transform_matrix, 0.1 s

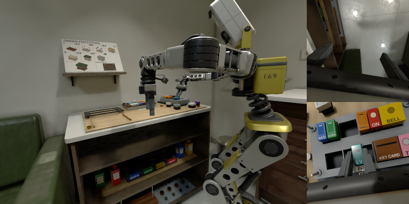R 552 -397 881, 25 51 -82, 89 -45 0, 22. L 403 364 926, 0 0 -100, -65 76 0, 110. Base. Camera 68 889 1075, 51 -84 -18, -86 -51 -4
right matrix: 0.368 0.895 0.254 0.552 0.733 -0.447 0.513 -0.397 0.572 -0.003 -0.820 0.881; gripper: 0.022
left matrix: -0.759 -0.651 -0.001 0.403 -0.651 0.759 0.000 0.364 0.001 0.001 -1.000 0.926; gripper: 0.110
base: 0.000 0.000 0.000

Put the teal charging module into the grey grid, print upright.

right matrix: 0.368 0.894 0.254 0.553 0.733 -0.447 0.513 -0.397 0.572 -0.003 -0.820 0.881; gripper: 0.032
left matrix: -0.759 -0.651 -0.001 0.403 -0.651 0.759 0.000 0.364 0.000 0.001 -1.000 0.926
